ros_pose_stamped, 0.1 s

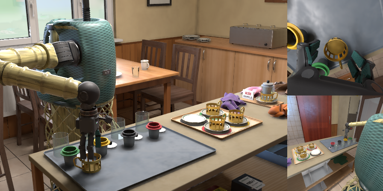R 671 -527 83, 0 0 -100, 56 -83 -1, 92. Base. Camera 1635 -1311 669, -63 72 -29, 75 66 -1
pose: {position: {x: 0.6709, y: -0.5267, z: 0.0834}, orientation: {x: -0.957, y: -0.290, z: 0.002, w: 0.003}}
gripper: {position: 0.0924}
base: {forward: 0.0000, left: 0.0000, turn_left: 0.000}

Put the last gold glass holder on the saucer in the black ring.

pose: {position: {x: 0.6709, y: -0.5288, z: 0.0807}, orientation: {x: -0.957, y: -0.288, z: 0.003, w: 0.000}}
